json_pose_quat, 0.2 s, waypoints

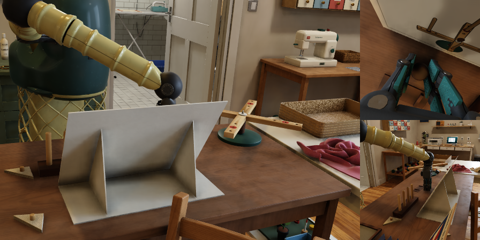R 864 -192 26, 0 0 -100, -24 -97 1, 28. Camera 1692 -1020 567, -64 69 -33, 71 70 8
{"arm": {"position": [0.864, -0.192, 0.026], "rotation": [0.002, 0.993, -0.120, -0.001], "gripper": 0.028}}

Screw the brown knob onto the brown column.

{"arm": {"position": [0.864, -0.192, 0.029], "rotation": [0.003, 0.993, -0.120, -0.001], "gripper": 0.000}}
